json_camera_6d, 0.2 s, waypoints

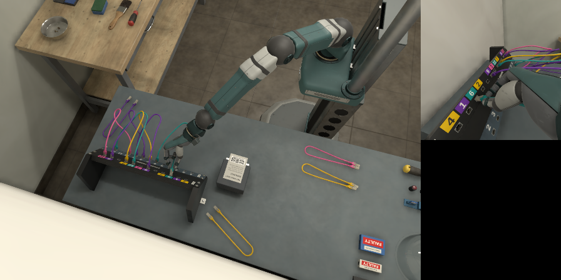R -151 103 1161, -9 94 34, -97 -16 19, 0, tips 15 38 124, 16 58 125, 6 44 69. Base. Camera 2090, -5 -38 -93
{"arm": {"position": [-0.151, 0.103, 1.161], "rotation": [-0.230, 0.316, -0.920, -0.969, -0.160, 0.187], "gripper": 0.000, "thumb": [0.015, 0.038, 0.124], "index": [0.016, 0.058, 0.125], "middle": [0.006, 0.044, 0.069]}, "base": [0.000, 0.000, 0.000]}

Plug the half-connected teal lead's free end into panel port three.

{"arm": {"position": [-0.150, 0.105, 1.157], "rotation": [-0.229, 0.316, -0.921, -0.970, -0.157, 0.187], "gripper": 0.000, "thumb": [0.015, 0.043, 0.123], "index": [0.017, 0.053, 0.124], "middle": [0.006, 0.044, 0.067]}, "base": [0.000, 0.000, 0.000]}
